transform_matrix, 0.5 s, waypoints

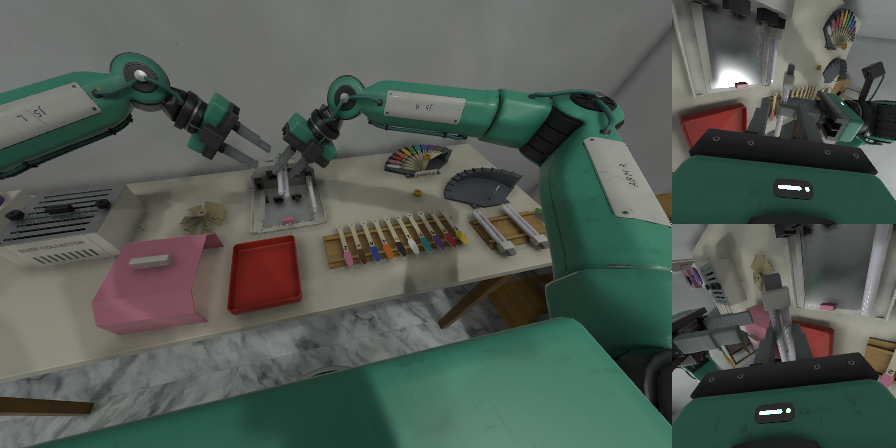R 577 17 169, 0 71 -70, 0 -70 -71, 25. L 599 64 207, 1 -70 -71, 1 -71 70, 40. Base. Head -12 49. Camera 132 -15 482, 64 -13 -75, -20 -98 0
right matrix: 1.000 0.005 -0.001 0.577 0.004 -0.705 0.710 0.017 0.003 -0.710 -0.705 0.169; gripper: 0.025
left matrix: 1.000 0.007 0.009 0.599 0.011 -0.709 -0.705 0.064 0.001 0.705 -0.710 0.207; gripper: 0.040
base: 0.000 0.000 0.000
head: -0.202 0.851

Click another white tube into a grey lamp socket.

right matrix: 1.000 0.004 0.000 0.578 0.003 -0.705 0.709 0.015 0.003 -0.709 -0.705 0.168; gripper: 0.019
left matrix: 1.000 0.002 0.014 0.624 0.011 -0.708 -0.706 0.043 0.009 0.706 -0.708 0.189
head: -0.200 0.851
